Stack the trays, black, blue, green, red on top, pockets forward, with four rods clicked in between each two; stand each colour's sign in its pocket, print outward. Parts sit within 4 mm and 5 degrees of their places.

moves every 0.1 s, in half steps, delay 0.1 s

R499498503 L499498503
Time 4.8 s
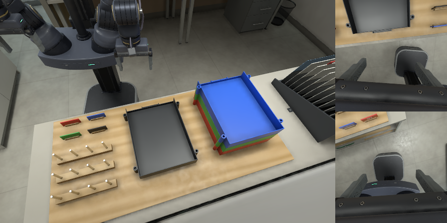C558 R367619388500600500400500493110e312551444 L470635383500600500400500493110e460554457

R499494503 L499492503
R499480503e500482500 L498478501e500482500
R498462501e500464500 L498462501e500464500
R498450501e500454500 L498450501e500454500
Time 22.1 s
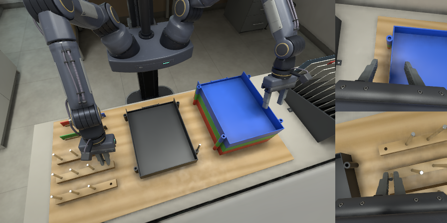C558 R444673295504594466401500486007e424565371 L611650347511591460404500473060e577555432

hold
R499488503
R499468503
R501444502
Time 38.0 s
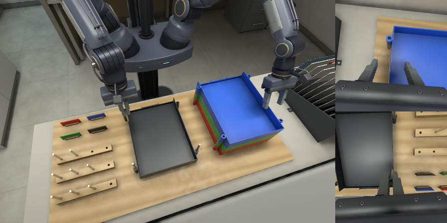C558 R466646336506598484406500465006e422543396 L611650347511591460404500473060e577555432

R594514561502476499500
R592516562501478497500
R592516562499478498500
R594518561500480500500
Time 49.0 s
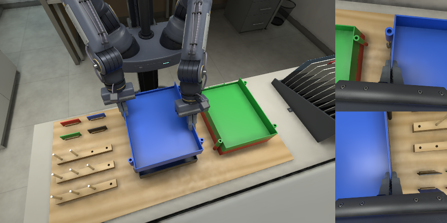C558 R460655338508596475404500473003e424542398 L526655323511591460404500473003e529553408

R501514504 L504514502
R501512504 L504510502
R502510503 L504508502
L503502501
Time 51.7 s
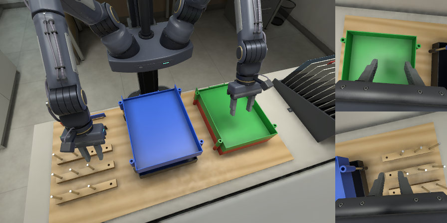C558 R440651287505593463401500486030e421560376 L579648338511591460404500473060e561549425

R468562421492506498500 L602524529
R474570438494506499500 L598526529
R483570463496504501500 L594528527497498499500
R495562484496502501500 L582530523
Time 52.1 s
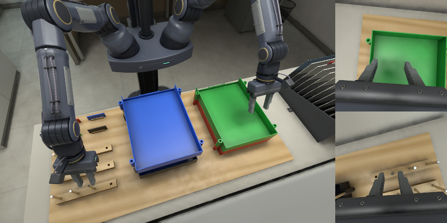C558 R434665273504591459401500490030e421574366 L600653343511591459404500473060e572554428

R499548498 L566530521500500500500
R499530503 L546530516
R499514503 L524526508
L508522505
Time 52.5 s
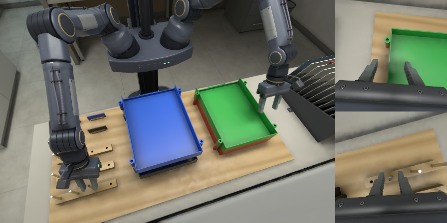C558 R434672272504591458400500490030e421578364 L611659347511591459404500473060e578558428

L498510501
hold
hold
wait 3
R501498502
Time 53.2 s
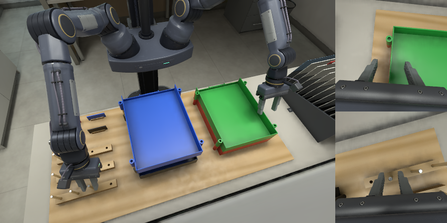C558 R434673272504591458400500490030e421578363 L611661347511591459404500473060e579560427

hold
hold
hold
R499498503500500500470
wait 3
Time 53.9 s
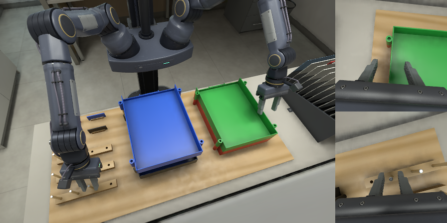C558 R435673272504591458400500490026e421578363 L611661347511591459404500473060e579560427

hold
hold
hold
hold
R498486501
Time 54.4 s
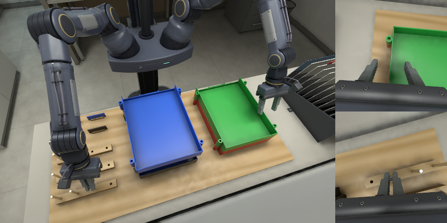C558 R435673272504591458400500490006e421578363 L611661347511591459404500473060e579560427

R498464501
R501432502
R505410504500498500500
R517396508500496500500
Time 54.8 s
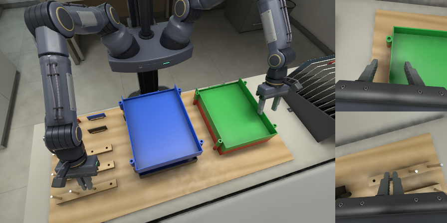C558 R435663272504591458400500490006e421575365 L611661347511591459404500473060e579560427

R536396515500494500500
R556406521500490500500 L501498502
R574420526500488500500e515466523
R587434532500488500500e521470522
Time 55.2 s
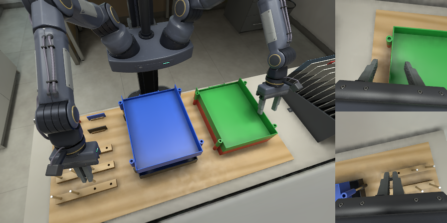C558 R444643275506591458401500484006e423564372 L611661347511591459404500473060e579560427

R594448534500488500500e531474518
R602460536502486499500e536480515
R606466538502484499500
R608474537500484500500
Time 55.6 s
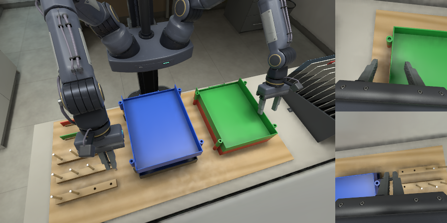C558 R464633283510591459403500475006e428558376 L611661347511591459404500473060e579560427

R606480538499484498500
R609486539499484498500
R606490538500484500500
R609494539500484500500
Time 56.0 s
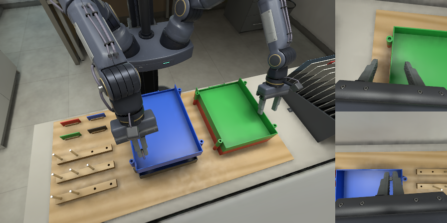C558 R487629291515591461407500464006e437556379 L611661347511591459404500473060e579560427

R605498537500486500500
R608500537499486498500
R606502538499486498500
R602506539500488500500
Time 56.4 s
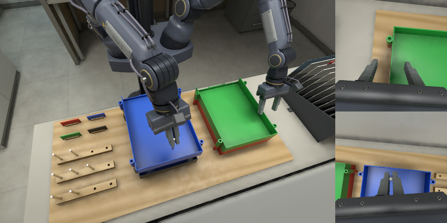C558 R513629300520591463412500453006e450558379 L611661347511591459404500473060e579559427

R598508537500490500500
R584510531499494498500
R568512525499496498500
R545514518
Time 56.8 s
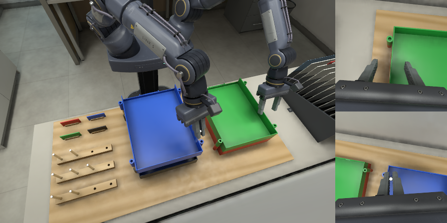C558 R530631306522591464414500449006e460561380 L611661347511591459404500473060e579559427

R521516510502498499500
R504512502
hold
R497500502
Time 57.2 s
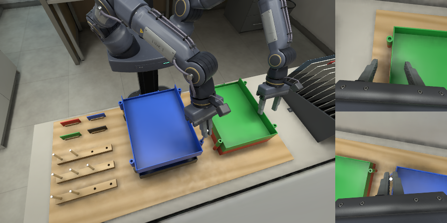C558 R534634307522591464415501448006e464564380 L611661347511591459404500473060e579559427

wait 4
R496498501
hold
hold
R497498502
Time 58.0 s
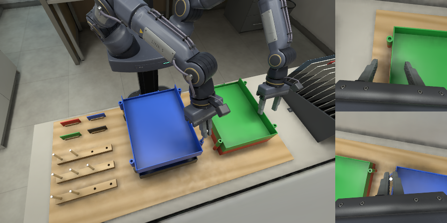C558 R534634307522591464415501448006e464564380 L611661347511591459404500473060e579559427

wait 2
R497502502
R497508502
R497514502
R497516502
R497518502
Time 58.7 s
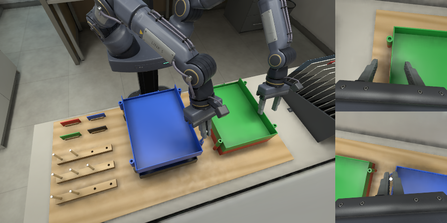C558 R534636307522591464415501448006e464564380 L611661347511591459404500473060e579559427

R497520502
R497518502
R497516502
hold
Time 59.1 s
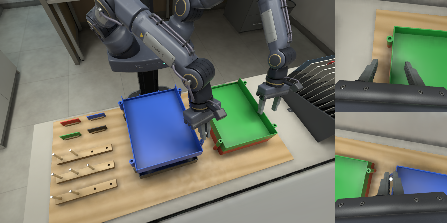C558 R534639307523590464415501448006e464565379 L611661347511591459404500473060e579559427

R497514502501500502500
R497502502
R497490502
R497488502
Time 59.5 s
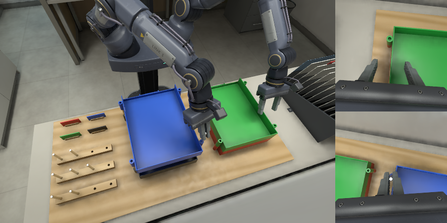C558 R534639307522591464415500448006e465565379 L611662347511591459404500473060e579560427

hold
hold
hold
R498498501500500500524
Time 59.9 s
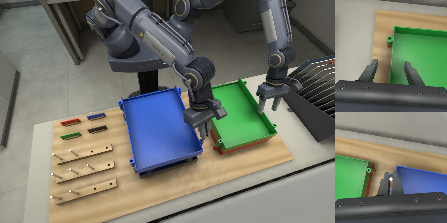C558 R534638307522591464415501448006e464565379 L611661347511591459404500473060e579559427

R498502501
R497502502
hold
R496496501
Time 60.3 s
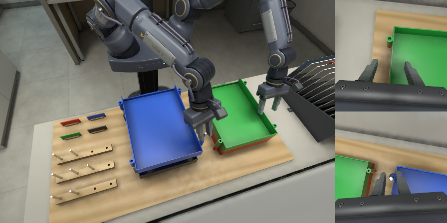C558 R534639307523591464415501448030e464565379 L611661347511591459404500473060e579559427

R496488501
R497470502
R495450503
R479440501
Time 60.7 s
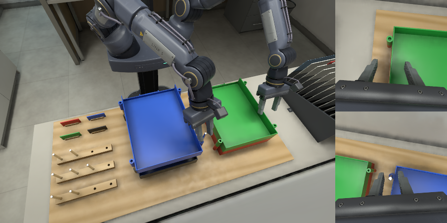C558 R534636307522591464415500448030e464564380 L611661347511591459404500473060e579559427

R457446497500502500500
R424468490501508502500
R396496487501510502500
R385514484503512501500
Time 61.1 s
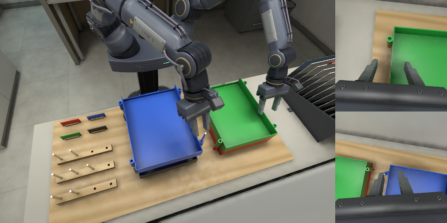C558 R526626306521591464413500450030e458559382 L611661347511591459404500473060e579559427

R385520484503512501500
R388526485503514501500
R386528486503516501500
R386530486503518501500
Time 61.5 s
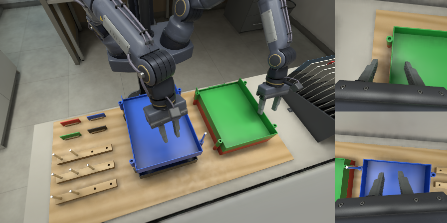C558 R499631302517592464409501459030e442553382 L611661347511591459404500473060e579560427

R389532486503518501500
R390534485504518502500e454506492
R386538486504518502500
R390538485503516501500
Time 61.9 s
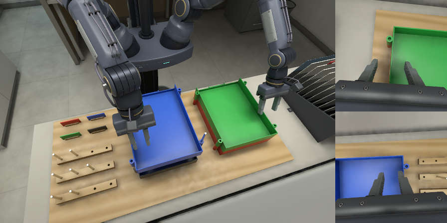C558 R479638298512592464405501470030e434553382 L611661347511591459404500473060e579560427

R389540486503516501500
R394540488503516501500
R394544488503516501500
R393548486503514501500
